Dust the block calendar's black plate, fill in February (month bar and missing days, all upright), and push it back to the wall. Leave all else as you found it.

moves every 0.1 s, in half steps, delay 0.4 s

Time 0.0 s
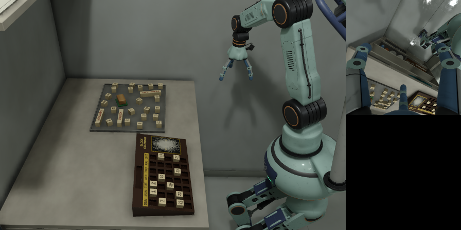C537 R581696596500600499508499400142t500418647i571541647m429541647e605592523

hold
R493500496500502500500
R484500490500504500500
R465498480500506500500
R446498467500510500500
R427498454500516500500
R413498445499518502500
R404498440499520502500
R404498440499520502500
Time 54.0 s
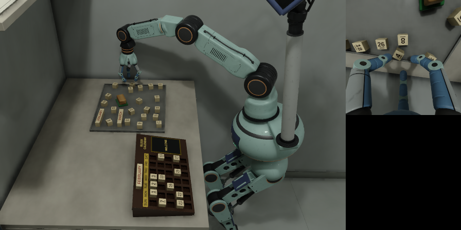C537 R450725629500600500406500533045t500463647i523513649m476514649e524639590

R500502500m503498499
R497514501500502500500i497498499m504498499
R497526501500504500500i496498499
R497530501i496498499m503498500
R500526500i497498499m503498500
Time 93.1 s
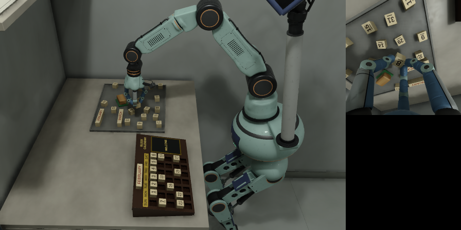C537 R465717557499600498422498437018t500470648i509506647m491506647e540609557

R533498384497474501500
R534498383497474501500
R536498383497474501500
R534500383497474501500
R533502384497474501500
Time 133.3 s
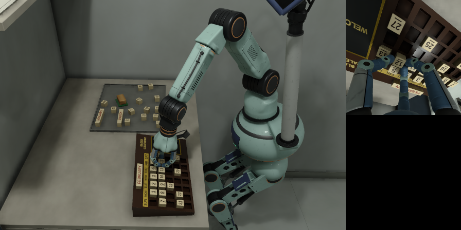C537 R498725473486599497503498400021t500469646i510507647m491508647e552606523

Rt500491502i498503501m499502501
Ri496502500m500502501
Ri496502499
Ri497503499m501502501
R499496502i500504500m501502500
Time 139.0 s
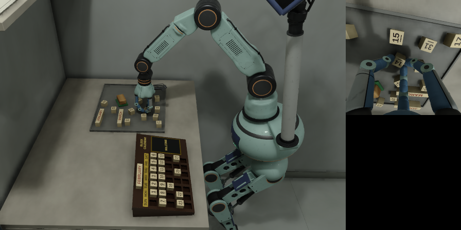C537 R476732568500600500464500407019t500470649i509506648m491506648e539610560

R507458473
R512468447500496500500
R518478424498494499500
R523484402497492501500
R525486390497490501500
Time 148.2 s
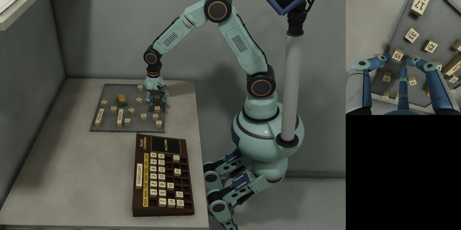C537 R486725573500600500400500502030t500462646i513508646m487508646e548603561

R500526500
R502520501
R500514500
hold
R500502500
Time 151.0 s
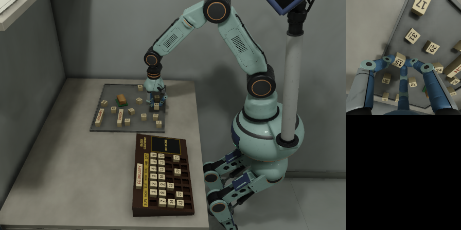C537 R486726573500600500400500501019t500470648i509506647m491506647e548603561

R520492386498460499500
R520492386497460501500
R518494384497460501500
R518496386497462501500
R520496386497462501500
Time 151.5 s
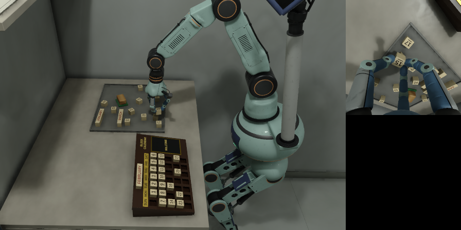C537 R489720551499600499403499475019t500470648i509506647m491506647e554599554

R520496386497462501500
R519498388497460501500
R520498386497460501500
R518498386497462501500
R518500384497462503500
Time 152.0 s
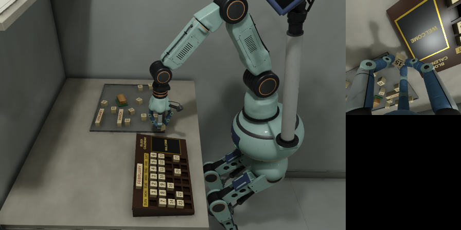C537 R495719520499600498419498441018t500470648i509506647m491506647e557598545

R520502386497460503500
R519502388497460501500
R519502388497462501500
R518502386497462503500
R519504388497462503500
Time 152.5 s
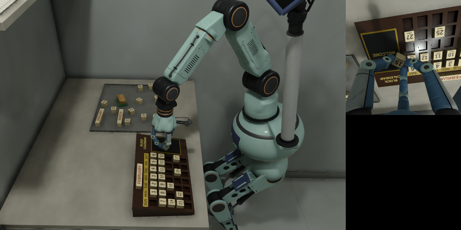C537 R500718488498600497447496416018t500470648i509506647m491506647e555601533

R518504390497462501500
R516506402499466502500
R513506418499472504500
R509506442497480503500
R506506464497488501500
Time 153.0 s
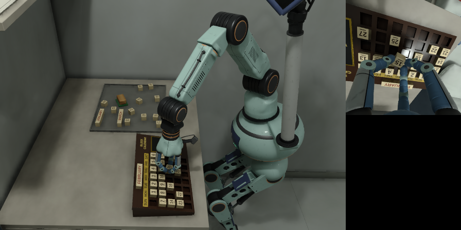C537 R506719457497600494482494402018t500470648i509506647m491506647e553609517

R503504484
hold
hold
R497508501497500501500
R495516502496498501500
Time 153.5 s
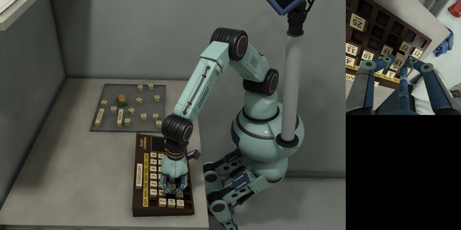C537 R509721437497600493505493400018t500470648i509506647m491506647e552617506

R497518503
R497514501
R498510499
R498508499
R495504502
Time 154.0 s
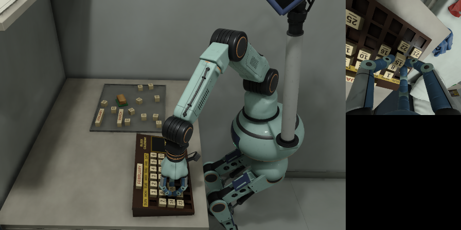C537 R509722436497600491506492401018t500470648i509506647m491506647e552617506

R494502504501502503500
R497502501505502510500
R503506497509502516500
R506508496509502518500
R506508496505500516500
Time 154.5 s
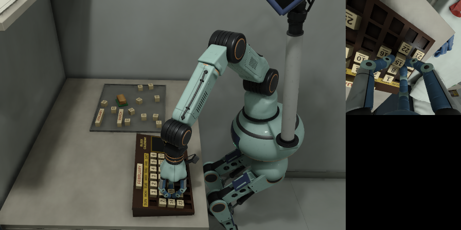C537 R508725437497600491506491401018t500470648i509506647m491506647e551618505

R505504498502500511500
hold
hold
hold
Rt500497499i502501500m498501500
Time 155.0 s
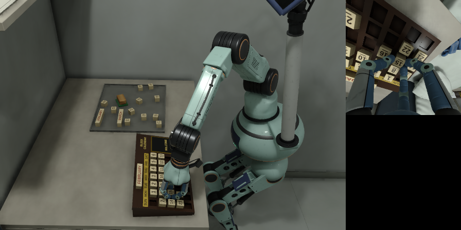C537 R508727436484599497506498400018t500471648i509506647m491506647e554618503

Rt500498499
Rt500498499
Rt500496500i502501500m498501500
Rt500495500i502501500m498501500
Rt500494501m497501500
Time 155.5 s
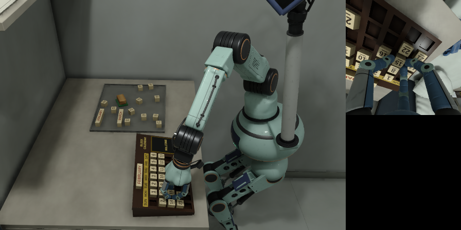C537 R508727436482598497505498400020t500469648i509506647m491507647e555618503

Rt500492502i503501501
Rt500491502i504502501m497502501
Ri504503502m499501501
Ri503504502m500501501
Ri501504501m502500500
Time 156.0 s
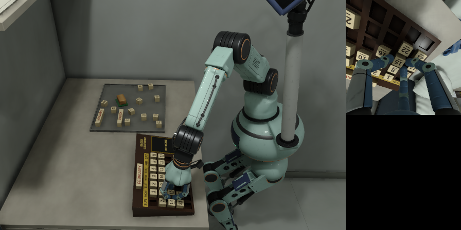C537 R508726436482598497505498400024t500467647i511507647m488507647e555618503

Ri500504501m503500500
R499502502i499504501
R501490503i498503501
R502476505i497503500m500501500
R503470516498506499500t500492501i498501499m499500500
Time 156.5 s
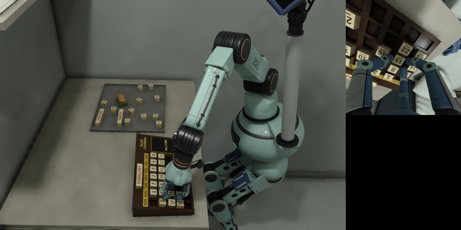C537 R508726436482598497505498400027t500466647i513508647m488508647e555618503

R500474532497512497500t500494500i500499499m498500500
R492482554497522497500t500500499i502498500
R486492578496532494500t500503499i502498500m498500500
R480498601494540494500t500504499
R475500618494546494500t500504499i501499499
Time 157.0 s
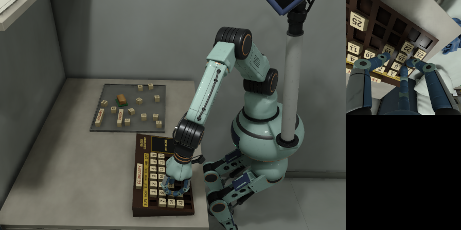C537 R509721439482598497502497400031t500458648i511510647m489508647e556615505

R475502623494550492500m499499499
R478504621496550492500
R477506623496550492500
R475504623496550492500
R475504623498550493500
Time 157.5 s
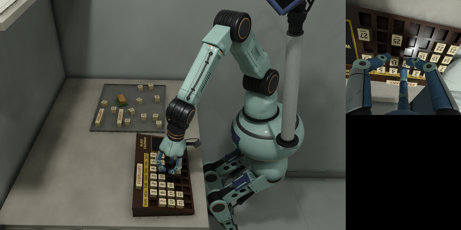C537 R504720465486599497467493406030t500462647i513508647m487508647e556606520

R477506623500550494500
R477508623500550494500
R475508623500550494500
R474510624500550494500
R476510621500548494500
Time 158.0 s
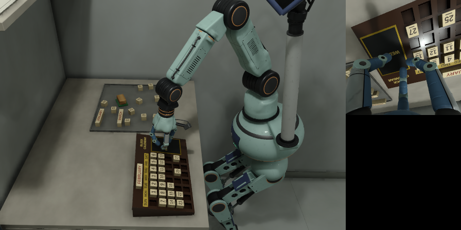C537 R498721499492600498426493433030t500462647i513507646m486507646e556600535

R480508607502544494500
R482508589501538496500
R487508563501526498500
R493506540503514499500
R496504518503508499500
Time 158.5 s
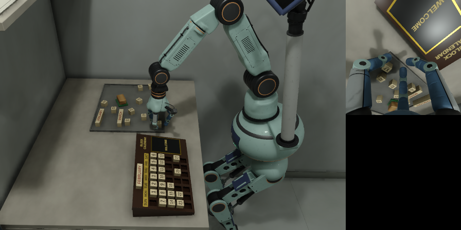C537 R491724532498600499404498473030t500462647i513507646m486507646e553600547

hold
hold
hold
hold
R499510502500498500500
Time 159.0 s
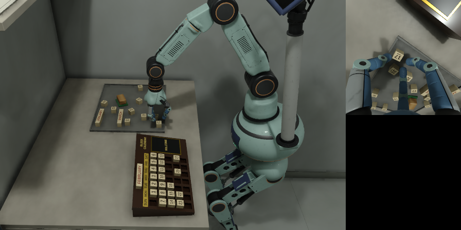C537 R489725545500600500400500492030t500462647i513507646m486507646e551601551

R499522504
R497528503
R497526501
R500520500
R500514500
hold
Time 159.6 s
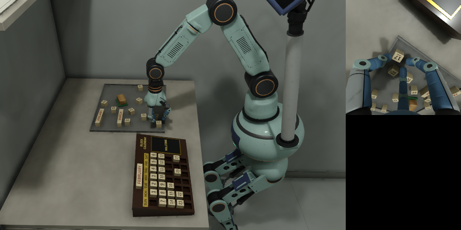C537 R489728545500600500400500491030t500462647i513507646m486507646e549602551

hold
hold
Rt500502501i498499500m502499500
hold
Rt500502501m502499500
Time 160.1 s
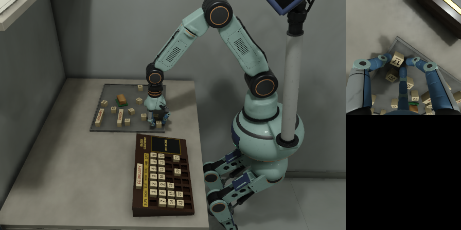C537 R488732545500600500400500491030t500462647i513507646m486507646e546604551

Rt500503501i498499500m502499500
Rt500504500i498499500m502499500
Rt500505500i498499500m502499500
Rt500505500i498499500m502499500
Rt500505500m502499500
Rt500506499i498498500
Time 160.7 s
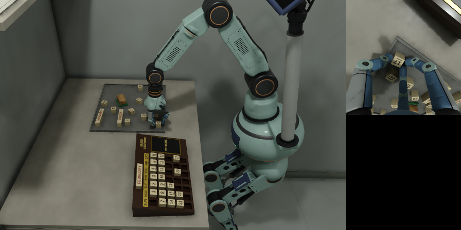C537 R489732545500600500400500491024t500466648i511506647m489506646e546604551

Rt500508498
Rt500508498i498496500m502498500
Rt500508497i498495498m501496499
R500498500t500509497m501495499
R500480500i500495499m502494498
R501458498500498500500
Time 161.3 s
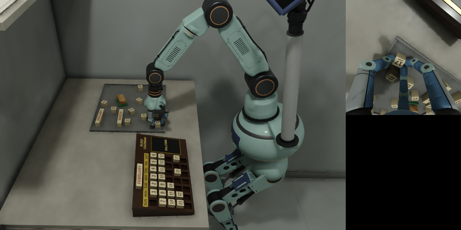C537 R489732545500600500400500491019t500470648i509507648m490507647e546604551

R505452487500494500500
R508460471500486500500
R512470447499474502500
R515478425497464501500
R520486403497454501500
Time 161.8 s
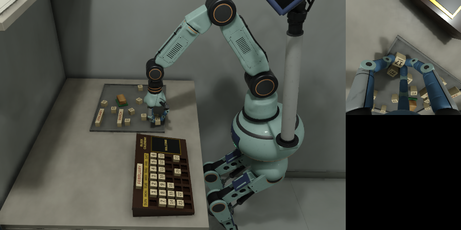C537 R489726545500600500401500489019t500471648i509507648m491507648e549602551

R523490389497446501500
R525492384497442501500
R525494382497442501500
R525496382497444501500
R525498382497442503500
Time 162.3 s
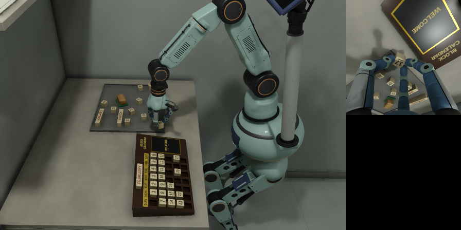C537 R493720525499600499409498458019t500471648i509507648m491507648e555599547

R525500382497442503500
R525500382497444503500
R525502384497444503500
R524504386497444503500
R522506398497450503500
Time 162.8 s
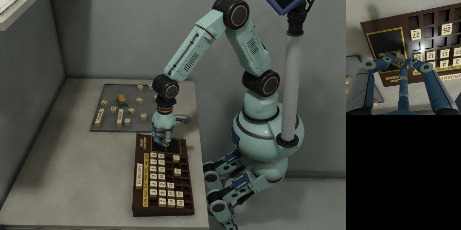C537 R500718492498600497446496416019t500471648i509506648m491507648e556600536

R519508413497458503500
R512508441497470503500
R508508465497482501500
R503506484499492502500
hold
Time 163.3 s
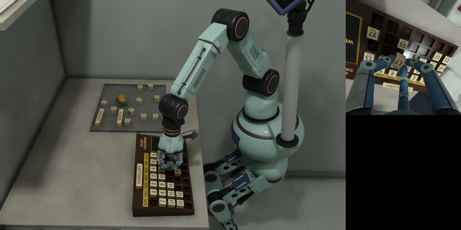C537 R507719462497600494494494400019t500471648i509506648m491507648e554606522

R500500500498500499500
hold
hold
R497508503
R492514504499502497500
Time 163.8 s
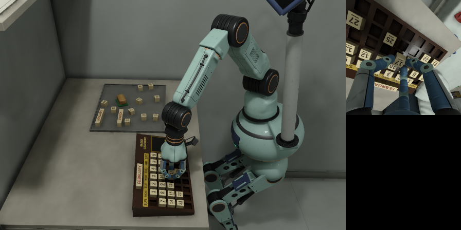C537 R508721455497600493506493400019t500471648i509506648m491507648e554609517

R493516502
R496514501
R500512500
R500508500
R497504503
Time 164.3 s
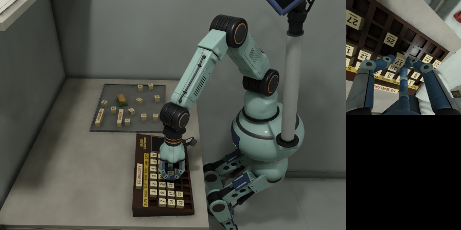C537 R507723455498600492505492400019t500471648i509506648m491507648e553610517

R494502504499500502500
R497504501504502508500
R503506499509502516500
R506508496509500518500i500496499
R508506496505500516500
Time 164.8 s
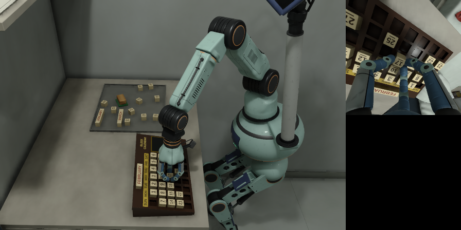C537 R507725456498600492505492400019t500471648i509507648m491507648e551611516

R505504498502502511500
Ri499496499
Rm501495499
hold
Rt500497500i502501500m498501500
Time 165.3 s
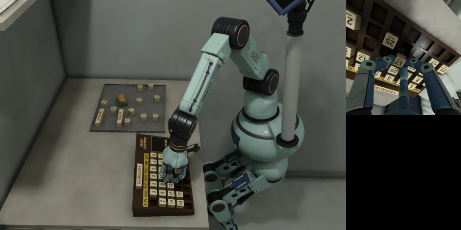C537 R507727455485599497505498400019t500471648i510507648m491507647e554610514

Rt500498499
Rt500498499
Rt500497499i503501500m498501500
Rm498501500
Rt500495500i503502501
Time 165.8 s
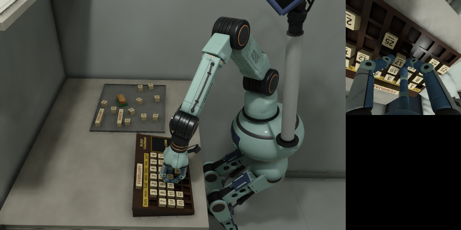C537 R507727455484599497504498400021t500469648i510507648m491507647e554610514

Rt500494501i501502501m499502501
Ri498501501m501501501
Ri497501500m503500500
Ri496502500m503500500
hold
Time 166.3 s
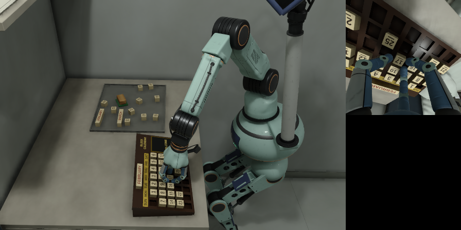C537 R507727455484599497504498400027t500464647i512507648m489508647e554610514

Ri499502501
Ri502501501m499500500
Ri504500501
R500492500i504498500
R504480501i504498500m499500500
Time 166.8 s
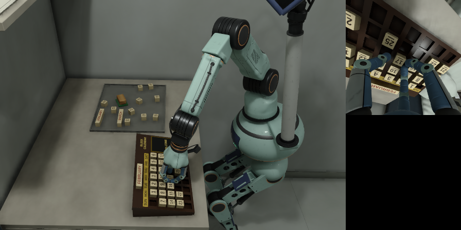C537 R507727455484599497504498400026t500460648i508508648m491508648e554610514

R504472508i503500500m498500500
R502472520500498500500t500501499i502502500m497500500
R497478539
R491488564503498499500t500501499m497500500
R485494588503496497500
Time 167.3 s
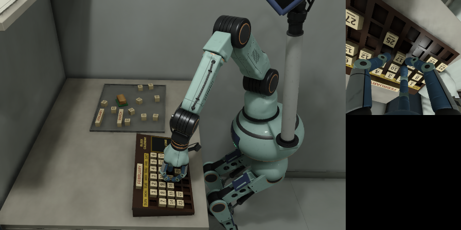C537 R508724455484599497504498400028t500460648i513506648m490508648e555609515

R481498605501494496500t500501500
R480500616501496496500m500500499
R481500618503496497500
R480500616503494497500
R480502616503494497500
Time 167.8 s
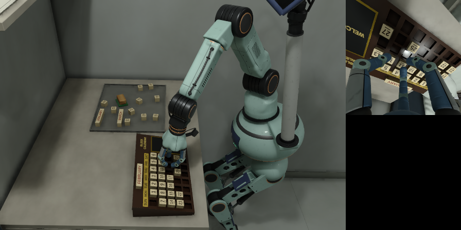C537 R505720472485599497507499400031t500462647i514508648m486508648e557603524

R480502616503496497500
R481502618503496497500
R479502617503494497500
R479502617503494497500
R479502617503496497500
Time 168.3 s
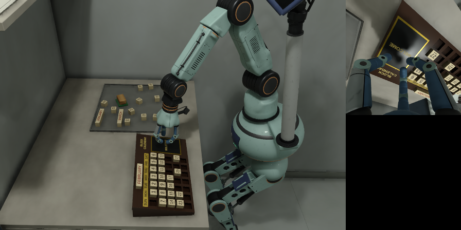C537 R500720504489599498512499401030t500463647i514508648m487508647e559597539

R481504618503496497500
R479504617503494499500
R479504617503494499500
R480504616503494497500
R481506618504494495500
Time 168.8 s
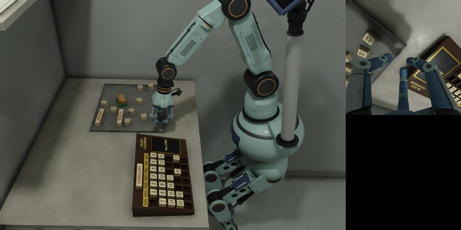C537 R494721537492600498517499401030t500463647i514508648m487508647e560596549

R479506617503494497500
R479506617503496497500
R478506619503496497500
R479506617503494497500
R480506616503494497500
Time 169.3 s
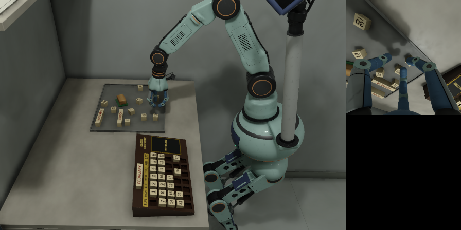C537 R489722569495600498522499403030t500463647i514508648m487508647e555598558

R480506616503496497500
R482506610503496499500
R484506596503496499500
R488506572501496498500
R490504547
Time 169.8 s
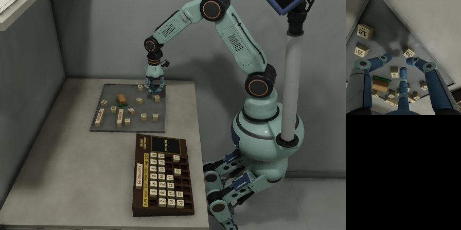C537 R483724602498600499527500404030t500463647i514508648m487508647e547605571

R494502525
R499502508503500499500
hold
hold
R498500499
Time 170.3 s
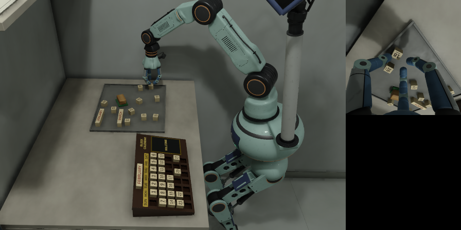C537 R480725622500600499530499405030t500463647i514508648m487508647e541614583

R498506499
R499518497
R499524496
R499526497
R500524500
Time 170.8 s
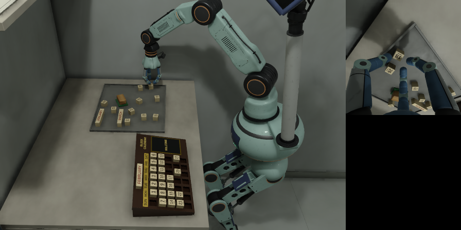C537 R480725623500600500530500405030t500463647i514508648m487508647e540614583

R500518500
R500510500
hold
hold
hold
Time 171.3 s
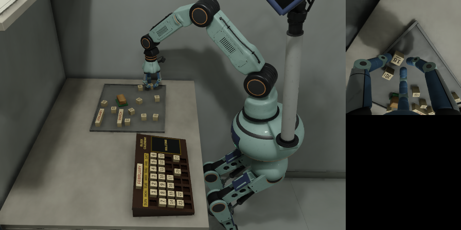C537 R480732622501600500530500405030t500463647i514508648m487508647e538617584

Rt500502501i497498499m502499500
hold
Rt500503501i497498499
Rt500504500i497498499m502499500
Rt500505500i497498499m502499500
Rt500505500m502499500
Rt500505500m502499500
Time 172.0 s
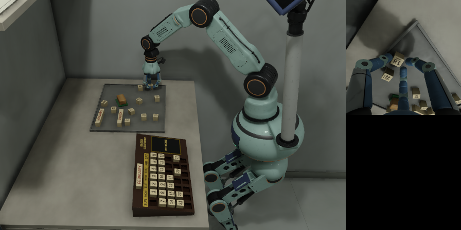C537 R480732622500600500530500405026t500464648i512507648m488507647e538617584

Rt500506499i498498499
Rt500507498i497498499m502498500
Rt500508498i497497499m501497500
Rt500508497i497496498m501496499
Rt500508497i498494498m502495498
R500498500m503494498
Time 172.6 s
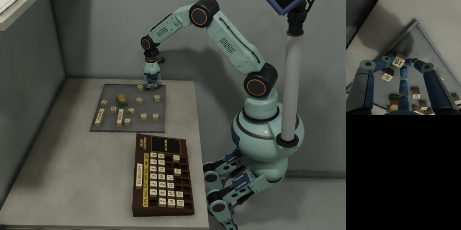C537 R480732622500600500530500405020t500469648i509506647m490507647e538617584

R500480500
R501462498499502502500
R502458488
R505462472
R510470446500502500500
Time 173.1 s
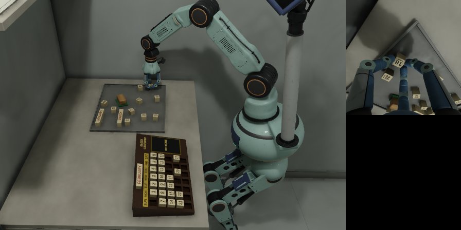C537 R480732622500600500530500405019t500471648i509506647m490506648e538617584

R514482422498504499500
R516488402498504499500
R520492386498504499500
R520492380497506501500
R522492381497506501500
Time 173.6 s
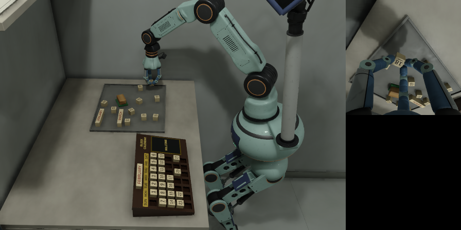C537 R481723616499600500528500404019t500470648i509506647m491506648e543610579

R522494381496504499500
R520494380496504499500
R520496380496506501500
R520496378496506501500
R522496379496506499500
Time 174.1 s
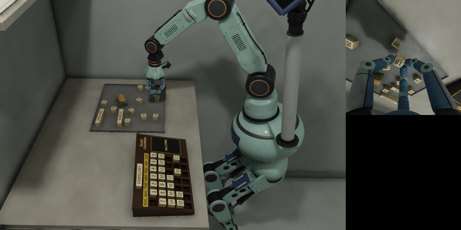C537 R486720585499600499524500403019t500470648i509506647m491506648e551601565

R520498380496506499500
R519500382496504501500
R520500380496504501500
R520500378496506501500
R520500380498506499500
